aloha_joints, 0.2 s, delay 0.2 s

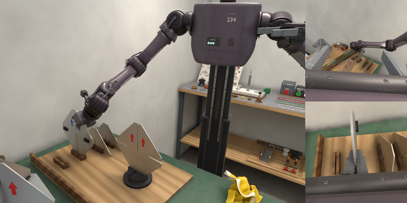R joints 22 38 -23 66 -15 -97 -54, 484 -537 189, -21 -70 -68, -96 29 0, 3. L joints -21 43 56 144 -62 43 -103, 334 172 618, 32 -94 -7, -94 -33 3, 110. Torso joints 939. Base. Camera 1216 129 634, -87 -37 -33, -40 92 2
[-0.368, 0.756, 0.973, 2.512, -1.074, 0.759, -1.803, 1.00, 0.385, 0.659, -0.394, 1.160, -0.264, -1.686, -0.950, 0.03, 0.939, 0.000, 0.000, 0.000]

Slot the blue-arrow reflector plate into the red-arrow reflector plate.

[-0.368, 0.755, 0.974, 2.513, -1.075, 0.760, -1.804, 1.00, 0.362, 0.673, -0.318, 1.258, -0.291, -1.766, -0.983, 0.00, 0.939, 0.000, 0.000, 0.000]
